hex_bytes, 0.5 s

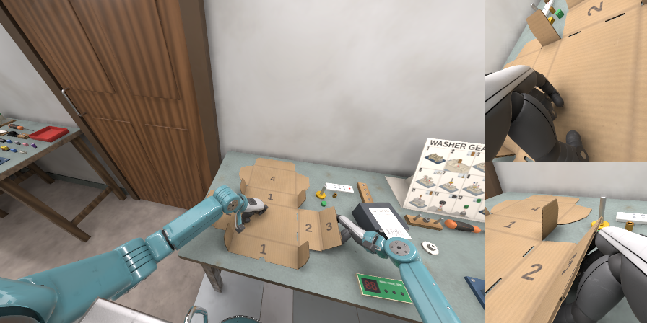R 304 619 289, -69 72 10, 14 0 99, 26, tips 16 18 106, 16 75 107, 6 44 74. L 47 634 351, 0 100 1, -85 1 -52, 26, tips 16 -18 106, 16 -74 107, 6 -44 74. Base. Head 13 42. Camera 632, 0 67 74, 100 0 0

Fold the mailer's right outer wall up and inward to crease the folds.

C0587094880D7BB812B9F800800800807806817800800800800800800800800800B778008008007FE7EA80D800800800800800800800800
